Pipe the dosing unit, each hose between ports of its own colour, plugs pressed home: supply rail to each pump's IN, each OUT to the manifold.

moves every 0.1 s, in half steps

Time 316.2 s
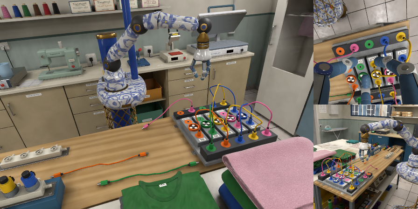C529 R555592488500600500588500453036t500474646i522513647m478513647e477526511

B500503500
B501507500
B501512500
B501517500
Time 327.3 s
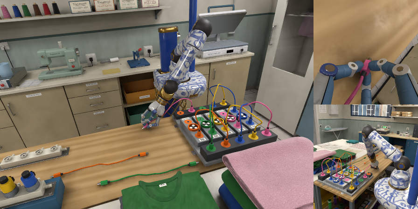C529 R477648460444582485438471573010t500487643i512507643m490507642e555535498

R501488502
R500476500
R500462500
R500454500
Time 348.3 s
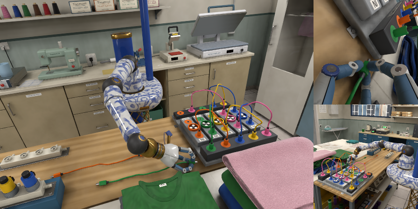C529 R525646388580558516546459421010t500486645i510506643m488508644e443584448

R500454500t500520488i481489487m523484483
R500462500i480488486m524483482
R498474501502500499500t500521487i480488485m525483480
R500486500t500522486i479487484m526482479
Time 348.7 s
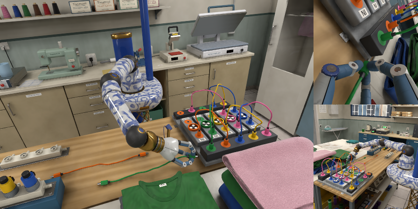C529 R525639388580558516546459421010t500486645i510506643m488507645e442579448

hold
hold
hold
R498492510495500504500
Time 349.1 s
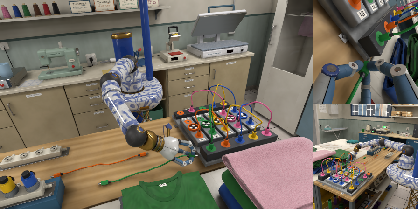C529 R525638388580557516546459421010t500487645i510505643m488507645e442579448

R494482521489498512500
R489468542483496523500t500524484i477486482m527480476e461418516
R486458557479494531500e467386529
R485450568476492537500
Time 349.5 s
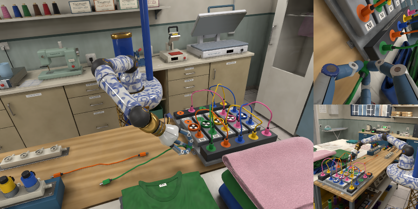C529 R522631397569572510555458428010t500487644i510505643m488507644e435563452

R484448570476490539500t499527482i474484478m530478472
R485450571476488539500t499529480i472483476m532477469
R488452571479488540500t499529479i472483475m533477468
R492460573480488541500t499530478i471482474m533477467
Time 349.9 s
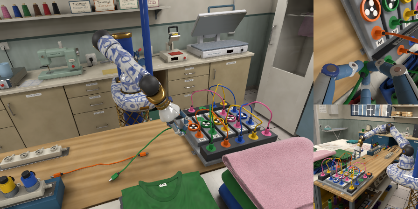C529 R519622411546589500571464440009t500487644i509505643m488507644e439535464

R499470575481486543500t499530478i471482473m534476466
R506484577481486543500t499531477i470482472m534476465
R513492576483486544500
R519496576486486544500
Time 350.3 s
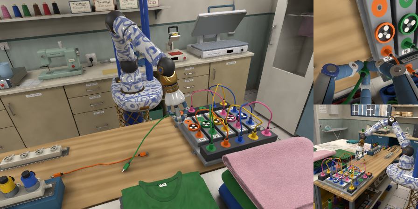C529 R519619427518598490585480451009t500487644i509505643m488507644e453518478

R525498574486486544500
R538500565488486545500
R553500555488488545500e589512508
R565500544490494540500t499531477i471482473
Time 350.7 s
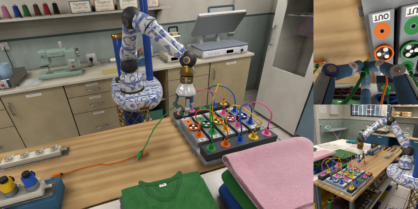C529 R527619440489598481591503460009t500487644i509505643m488507644e471516485

R565500539493502532500
R553500531499520520500t499527481i476484480m530478472
R538500523501538507500t499523485i482487486m525480478
R527500516504550499500t499525484i480486484m527479476
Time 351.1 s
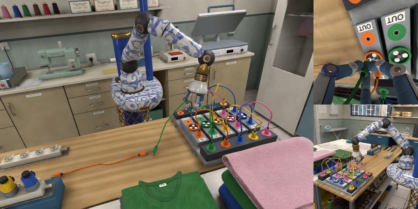C529 R537619446474595484582513444009t500487644i510505643m488507644e485522484

R523500514503556495500t499528480i476485480m530477471
R520500514503560495500t499531477i473483476m533476466
R520500514503560497500t499532476i471482474m535475464
R522500513503558500500t499532476
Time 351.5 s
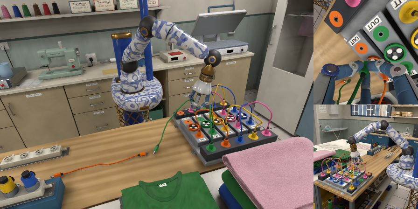C529 R541619449473596498551513415009t500487644i509505643m488507644e490526482

R520500511501560502500t499532476i472482474
R520500514503560503500
R520500514503560503500
R520502514502558506500t499532476i472482475e518526490
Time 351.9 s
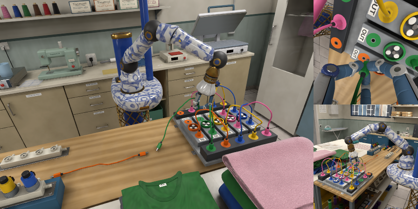C529 R546619452473596512511515402009t500487644i510505643m488507644e495531481

R519504513502554509500t499532475e516528488
R519516513501544507500
R516528512501530504500t499532476
R511540509501516502500t499527481i478485482m530477471
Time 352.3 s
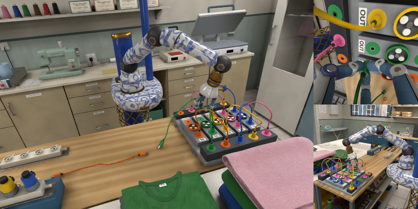C529 R549623455473594521482516403009t500487644i510505643m488507644e499536479

R507542505t499523486i483488488m525479478
R504536505t499524484
R501522502500500500500t499524484
R500510500t499524484i483488488
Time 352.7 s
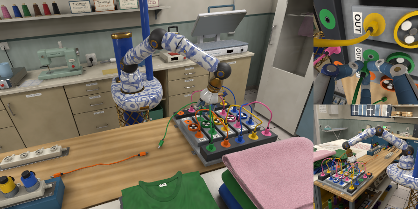C529 R550630456473594521481516403009t500487644i510505643m488507644e501540478

Rt499524484m525479477
Rt499524484
Rt499524484i484488488
Rt499525484
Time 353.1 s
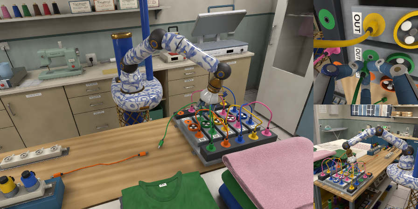C529 R550630456474594521481516403009t500487644i510505643m488507644e501540478

Rt499525484
R497502500496500498500t499525484
R497506500495500497500t499525484m525478477
R497510500495500494500t499525484i484488489
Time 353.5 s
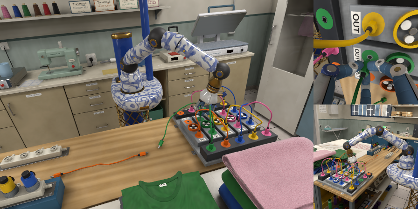C529 R550631456475595519481514403009t500487644i510505643m488507644e500539479

R497514500495500494500t499525484
R497514500t498525483
R499512498499500498500t498525483
R499510498t498525483
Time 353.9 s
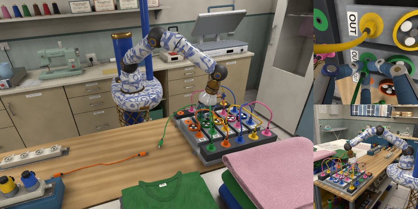C529 R550634455477596517481513403009t500487644i510505643m488507644e499538479

R499508498t498526482i483488487m527477475
Rt498529479i479486483m530476470
Rt498532475i475484479m533475465
Rt498533474i474483478m535474463
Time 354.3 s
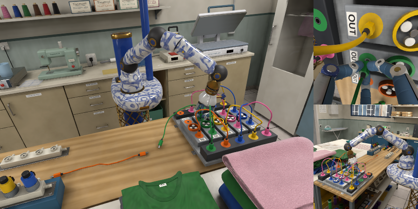C529 R550634455478596517481513403009t500487644i510505643m488507644e500538478

Rt498532475
Rt498531477
Rt498531477
R498506501t498531477
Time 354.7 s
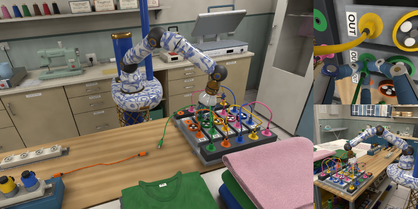C529 R550634455478596517481513403009t500487644i510505643m488507644e500538478

R498508501t498531477
R497514500t498531477
R497520500t498531477
R497522500t498531476m534474462
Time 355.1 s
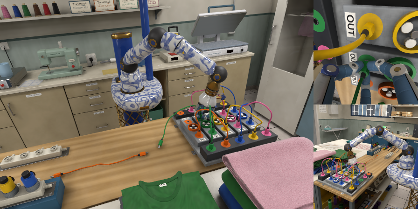C529 R550635455478596517481513403009t500487644i510505643m488507644e500538478

R497526500t498531477i475483479
R497532500t500530479i467482468m536480466
R497532500
R497530500
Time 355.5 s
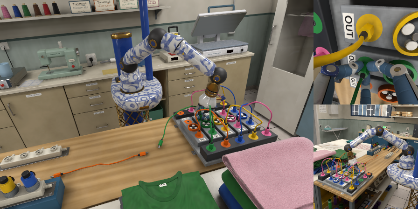C529 R550637455478596517481513403009t500487644i509505642m488506644e500539478

R497532500
hold
Ri469482470
hold
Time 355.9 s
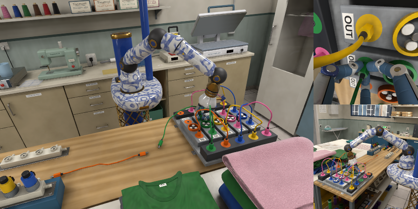C529 R550637455478596516481512403009t500487644i509505642m488506643e500540478

hold
hold
R496528501
R496522501
R496514501
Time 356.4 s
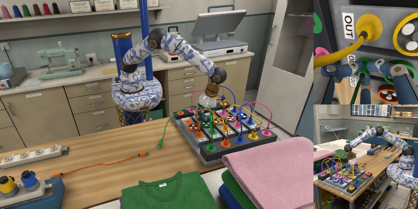C529 R550637455478596517481513403009t500487644i509505642m488506643e500539478

R497506500
R497502500
R497498500
hold
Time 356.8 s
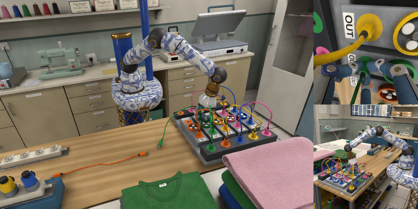C529 R550637455478596517481513403009t500487644i510505643m488507644e500539478

hold
hold
Rt500524485i474485478m529483477
Rt500509496i490494494m511493494
Rt500499500i501500500m500500501
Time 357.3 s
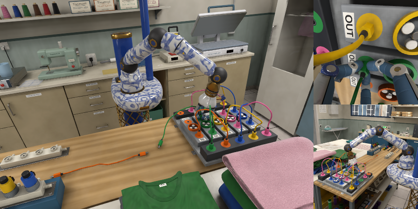C529 R550637455478596517481513403010t500486645i510505643m488507644e500539478

Rt500499500i501501500m499500500
Rt500499499i501501500m499501499
Rt500499499i501501500m499501499
Rt500495500i505504501m495503500
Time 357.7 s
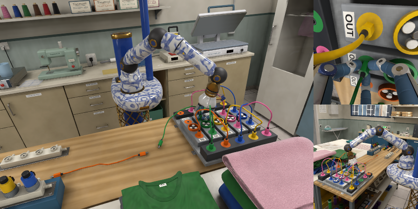C529 R550637455477596517481513403015t500483644i513506643m486508644e500539478

Rt500491501i509506502m493504501
Ri509506503m493504502
Rt500496501
R500498500i505503502m497501501
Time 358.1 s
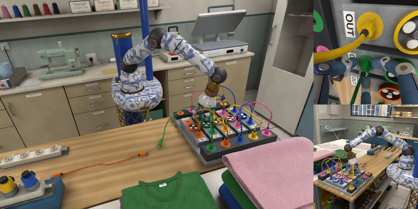C529 R549636455477596517481513403031t500475646i518510645m479512646e500539478

R502494499t500499501i506504502m498501501
R505486496
R509472495499500498500i504503502
R513460491497500497500i500500501
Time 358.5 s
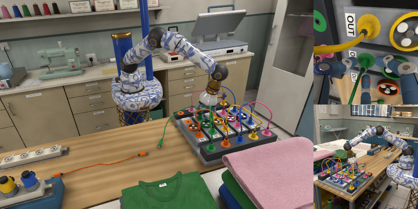C529 R551632454478596516481512403037t500474647i524514647m478513647e500538479

R518452484492500491500i499499500
R526452478487500482500
R530454474482500476500
R532458472481500475500
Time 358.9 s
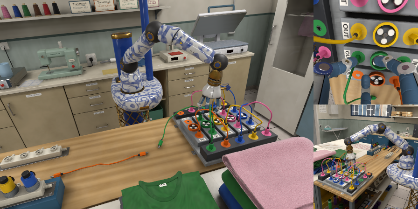C529 R557623449491599507483505402036t500474647i523513647m478513647e497532482

R526470478484500479500
R517482486490500485500
R509492492
R503496497497500497500
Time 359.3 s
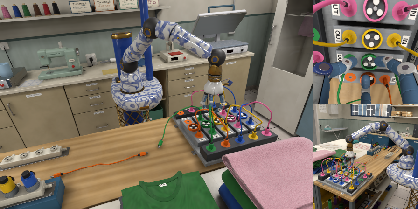C529 R560619447500600500483500401036t500474647i523513647m478513647e494528483

hold
hold
R498492501500492500500
R500482500500482503500
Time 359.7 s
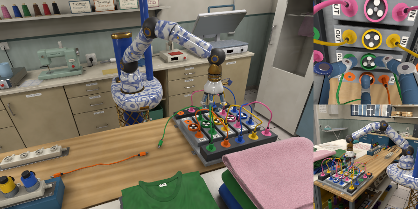C529 R560618447500600500487500401036t500474647i523513647m478513647e494528484

R500466500497466505500e494498500
R500454500495452507500t500502500i498499500m502499500
R494452500495446507500t500505498i493496497m506496497
R485456497497442508500t500502500i498499500m501499500
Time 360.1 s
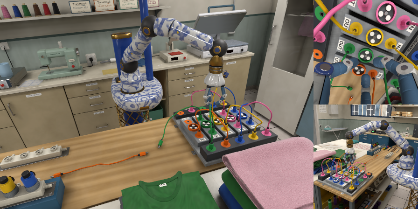C529 R559609446496600496521497402029t500477646i519511646m481511645e492526484

R466472495498442510500
R451484492498442510500
R441496490499442511500
R438502493501440513500
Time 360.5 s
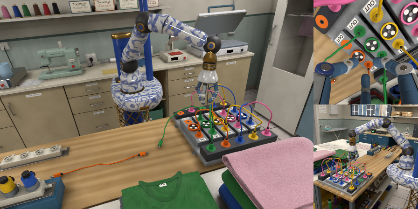C529 R549606445491599491560498420031t500476647i520512647m479512646e486522485

R440508491501440513500
R441510490501442513500
R440510491502442514500
R441510493503442516500
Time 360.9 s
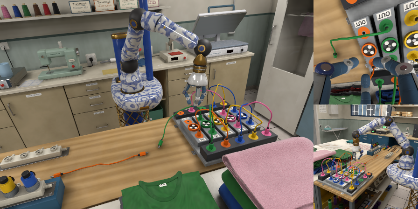C529 R536609443486598487587506452031t500476647i520512647m479512646e479518486

R442508492503442516500e466488498
R442510492503442516500
R441510490504442517500
R441510490504442517500
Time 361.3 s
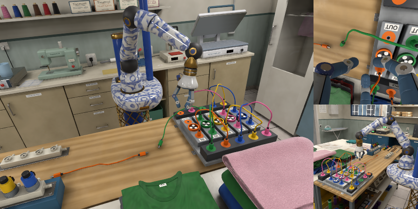C529 R524611440481597482598518492031t500476647i520512647m479512646e472515486

R442510492507442518500
R442512492507442518500
R445514492507444518500
R447520493507444520500
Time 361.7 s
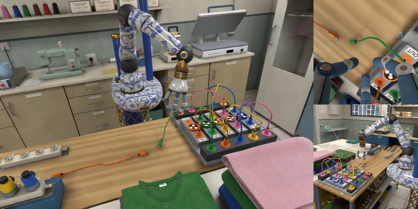C529 R512613439477595478590529533031t500476647i520512647m479512646e466513487

R449524494507446520500
R454526492509450519500
R465520496507462515500
R476514497504474510500e488504492
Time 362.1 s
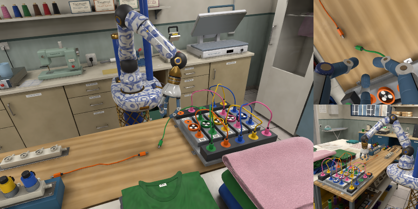C529 R503618437473593475570537561031t500476647i520512647m479512646e463513486

R489506499501486504500
R497502500
R500500500
hold
R499502498
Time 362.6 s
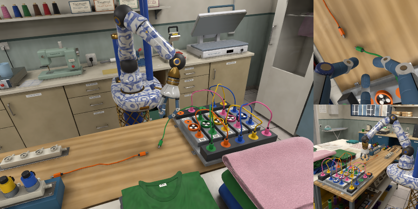C529 R502619437473593474568537564031t500476647i520512647m479512646e462513485

R497508497497496503500
R496518493495492504500
R491532484490484506500
R487546476485476507500
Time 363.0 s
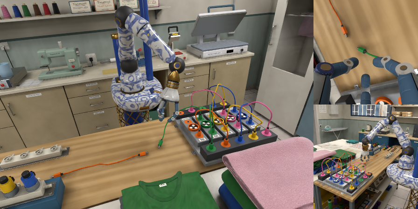C529 R501624434472590467561543567031t500476647i520512647m479512646e463514484

R484556472482472510500
R484560472482472513500
R484560472481472514500
R483558475482474513500
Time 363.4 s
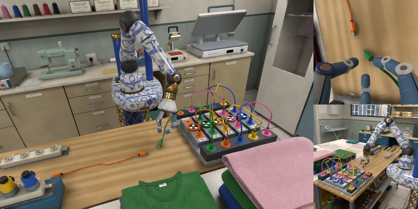C529 R498636428472583451542556571032t500476647i521512647m479512646e469519479

R486554478485478510500
R489548481489484509500
R493542485494492505500
R494536490
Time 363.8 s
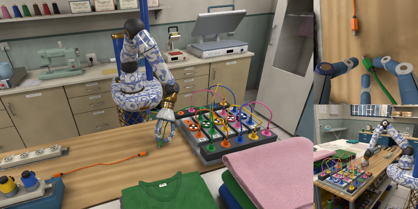C529 R496646424473578444533563571032t500476647i521512647m479512646e473526473

R495526494e500522479
R497516497
hold
hold
R500502497m500502501
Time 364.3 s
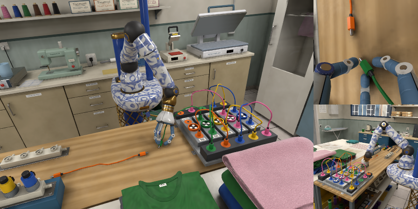C529 R495648423473578443533563571030t500476647i520510646m480510646e474529470

Ri501502500
R499502498i501503500
R499502498498498501500m499503501
R497502500494498502500t500503500i498501501m502501501
R498502501493498504500t500504499i496499499m504499499
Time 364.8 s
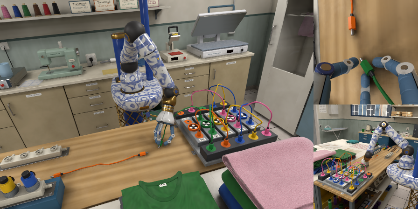C529 R495648423473577442532564570030t500477647i520511646m480510646e474530470

R498504501491496505500t500515493i482490491m519490490
R500504503493496504500t500526486i469483479m531483478
R500502503t500523486i472484479m528484478
R501502502t500514492i480490487m520490487
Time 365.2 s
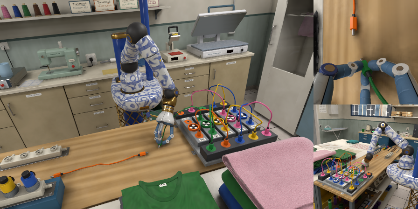C529 R495649423473573438529568567010t500487643i512506643m489505642e476531470

R501502502t500508497i487494494m512494494
Rt500505498i490496495m510496495
Ri490496495m510496495
R500502500500500500500t500509496i486494492m514494492
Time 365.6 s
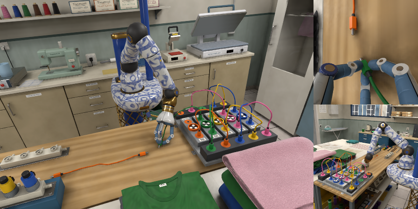C529 R496649424473573438529568567012t500486643i513506643m488506643e477531470

Rt500519488i474487480m526487480
Rt500526482i466482470m533482470
Rt500526482i466482469m533482469
R500500500
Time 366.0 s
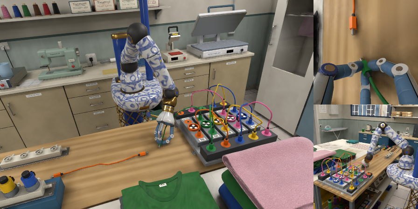C529 R496649424473573437529568567010t500487642i512506643m489505643e477531470

hold
hold
hold
R500496500
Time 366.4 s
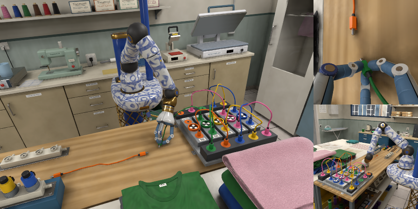C529 R496649424473573437528568567010t500487642i512506643m489506643e477531470

R500484500
R500472500
R498460501
R500454500
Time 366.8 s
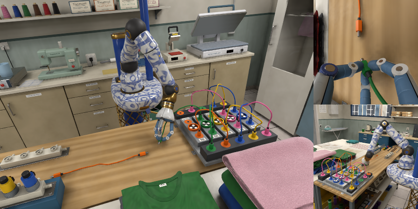C529 R495643424473573437529568567009t500487642i512506643m489506643e475527473

R500462500
R500474500
R499488498
R499494498
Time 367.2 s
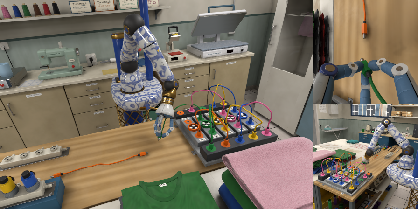C529 R495638424473573438529568567009t500487642i512506643m489506643e473523477

hold
hold
R501496502503506495500t500524484i466483470m534483469
R504492505508512488500
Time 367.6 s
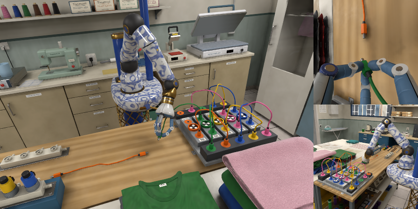C529 R496638424473575439532566568009t500487642i512506643m489506643e473522477

R505484506517522480500
R508476509523530472500
R511472509528536468500
R512470511532540467500e446490502
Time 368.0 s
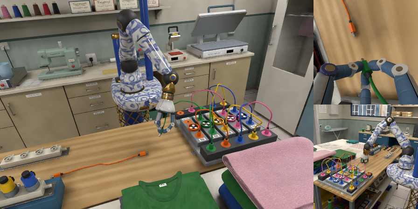C529 R497633426478588459558546567009t500488642i512506643m489506643e466518480

R512472511535542470500e445500492
R511472509533542474500e451506487
R513474515532544475500
R514478522528546478500
